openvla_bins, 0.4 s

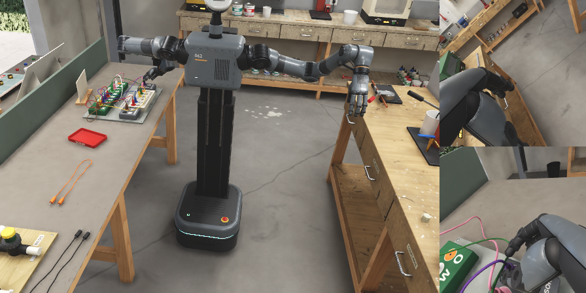R -485 -439 2334, -76 62 18, -11 -40 91, 10, tips 17 28 124, 25 65 125, 6 44 75, -13 40 66. L 563 -171 1536, -5 82 56, 14 -55 82, 96, tips 17 13 122, 29 -106 123, 6 -107 125, -18 -107 121. Base. Camera 1057, 5 -83 -56

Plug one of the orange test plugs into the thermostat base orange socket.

142 111 121 130 133 131 26 128 128 128 128 128 128 128 128 128 128 128 128 128 128 128 128 128 128 255 128 128 128 128 128 128 128 128 128 128 128 128 128 128 128
